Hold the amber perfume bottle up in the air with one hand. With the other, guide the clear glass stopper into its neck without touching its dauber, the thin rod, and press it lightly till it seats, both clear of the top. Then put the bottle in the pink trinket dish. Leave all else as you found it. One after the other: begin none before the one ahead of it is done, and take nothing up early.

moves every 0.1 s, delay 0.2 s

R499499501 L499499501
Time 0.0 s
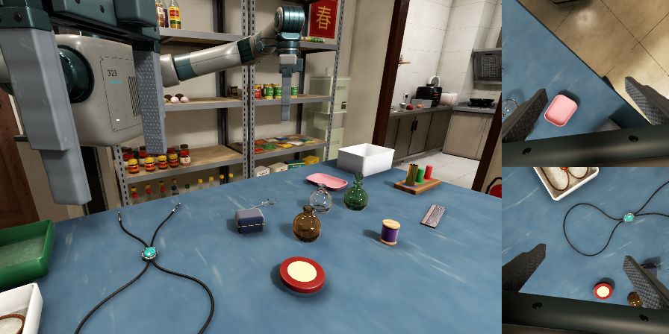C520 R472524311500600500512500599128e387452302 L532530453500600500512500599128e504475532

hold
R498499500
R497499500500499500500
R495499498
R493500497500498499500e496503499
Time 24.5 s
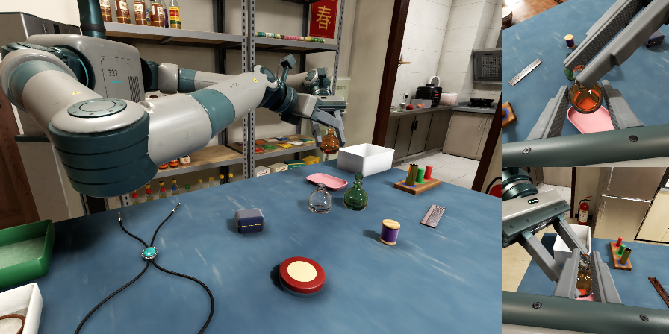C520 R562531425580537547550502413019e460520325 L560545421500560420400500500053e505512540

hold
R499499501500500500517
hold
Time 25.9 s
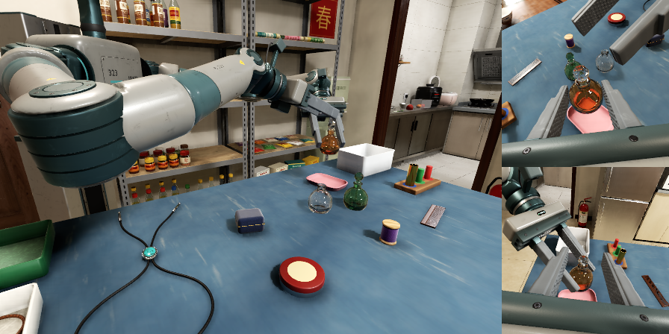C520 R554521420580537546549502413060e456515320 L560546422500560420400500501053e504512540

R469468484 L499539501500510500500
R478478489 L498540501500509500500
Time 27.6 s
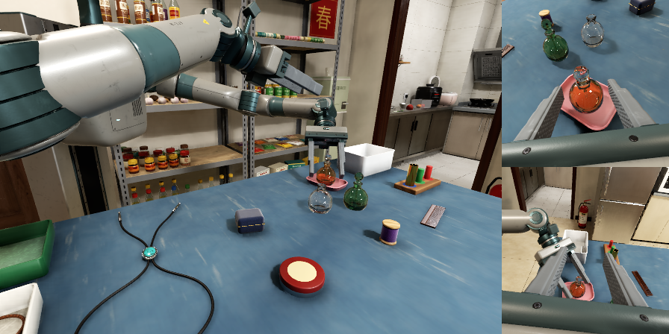C520 R541508412580537547549502413060e446505310 L560568422486560421401500517073e503526530

L504455529
L505451533
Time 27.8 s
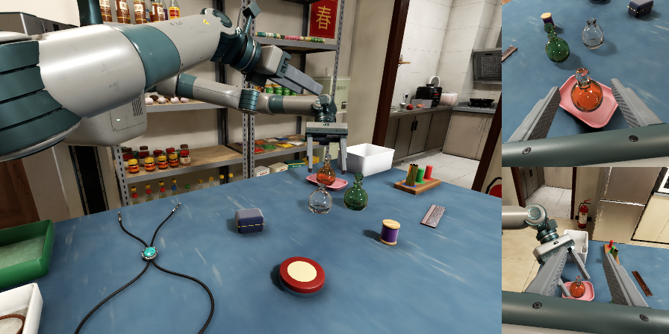C520 R541508412580537547550502413060e446505310 L560563425486560421401500517083e504522534

L506451536
L505453538
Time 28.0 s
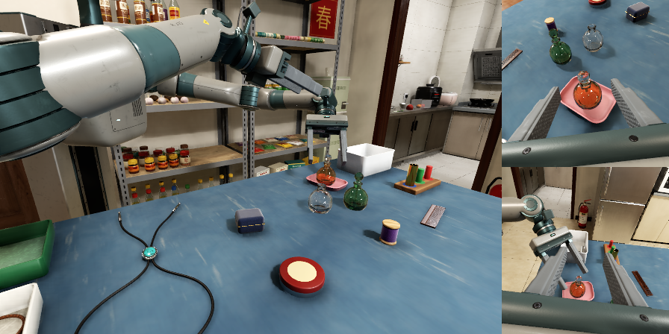C520 R541508412580537547550502413060e446505310 L561558428487560422401500517083e504520536

L505459535
L504468528
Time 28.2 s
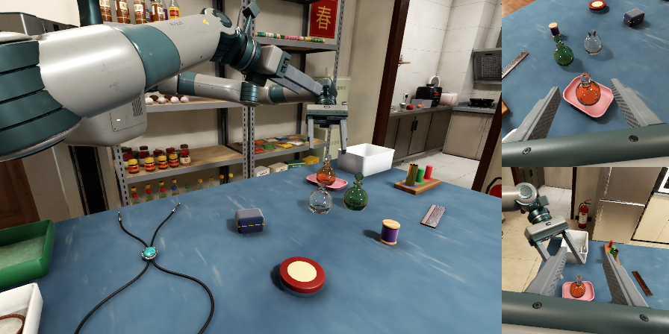C520 R541508412580537547550502413060e446505310 L562551433487561422401500517083e504516539

L502479520
L501488511
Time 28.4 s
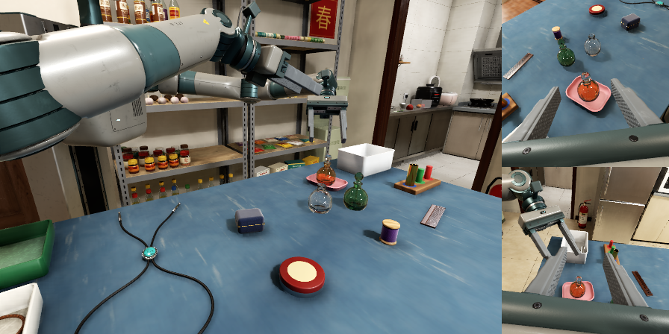C520 R541508412580537547550502413060e446505310 L563544439487560421401500517083e504513543

hold
hold
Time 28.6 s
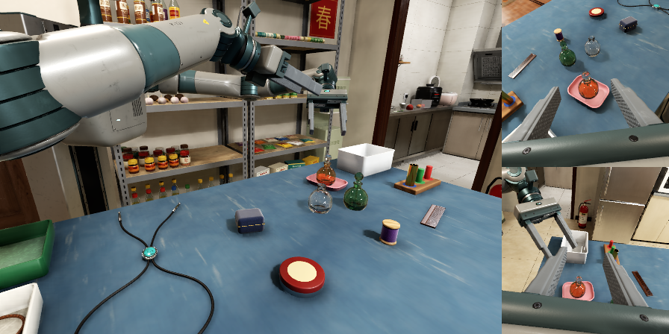C520 R541508412580537547549502413060e446505310 L564540443487560421401500517083e503511545

hold
L498499501
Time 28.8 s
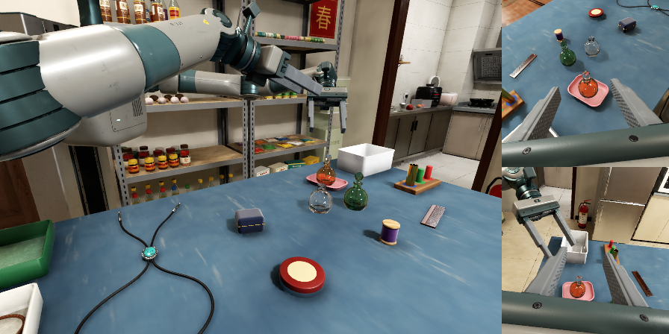C520 R541508412580537546549502413060e446505310 L564539444486560422401500517083e503510545

hold
hold
hold
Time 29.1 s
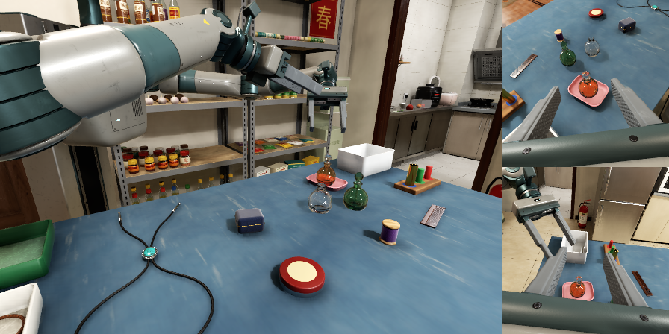C520 R541508412580537546549502413060e446505310 L564539444486560422401500517083e503510545

hold
hold
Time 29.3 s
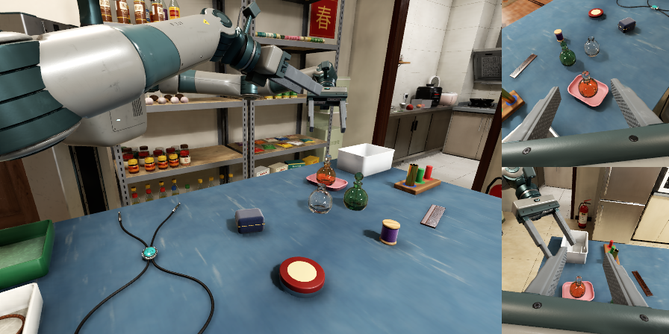C520 R541508412580537546549502413060e446505310 L564539444486560422401500517083e503510545

hold
hold
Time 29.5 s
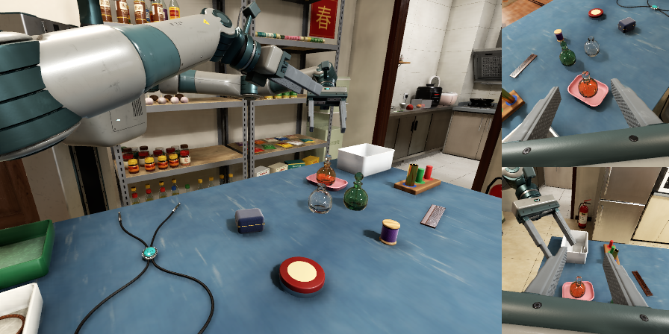C520 R541508412580537546549502413060e446505310 L564539444486560422401500517083e503510545

hold
hold
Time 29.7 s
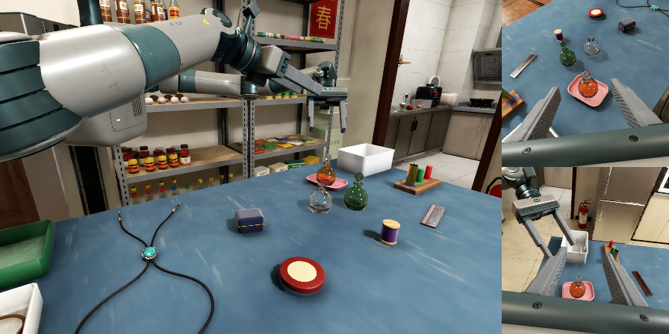C520 R541508412580537546549502413060e446505310 L564539444486560422401500517083e503510545

hold
hold
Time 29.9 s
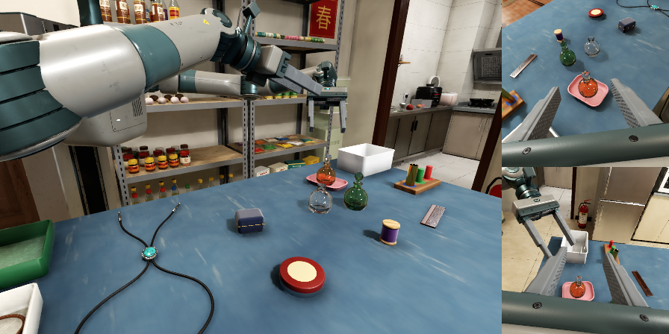C520 R541508412580537546549502413060e446505310 L564539444486560422401500517083e503510545

done
